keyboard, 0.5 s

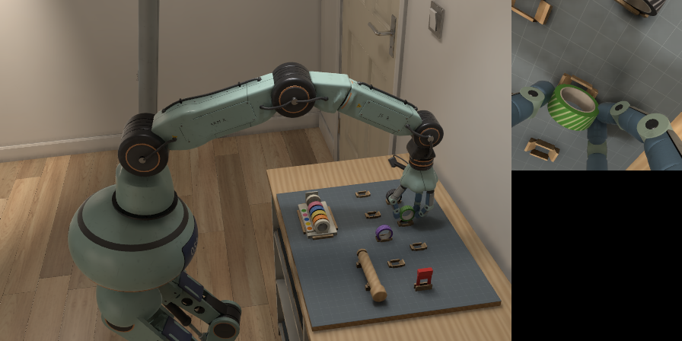R 370 985 1265, 0 100 0, 99 0 13, 27, tips 0 -50 147, 7 4 147, -6 4 147. Base. Camera 1041, -3 55 84, 100 6 0

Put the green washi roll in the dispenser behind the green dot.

> a63 r49 w17 x15
